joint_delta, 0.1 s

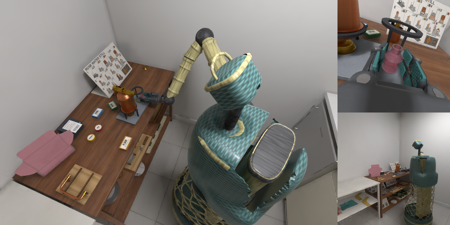R joints 117 31 26 125 -18 65 142, 763 -117 75, 92 31 -24, 32 -95 0, 42. Torso joints 593. Base. Camera -34 477 1091, 41 -47 -78, -76 -65 -1

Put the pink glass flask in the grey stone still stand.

R495491511473509481502490 B500500500
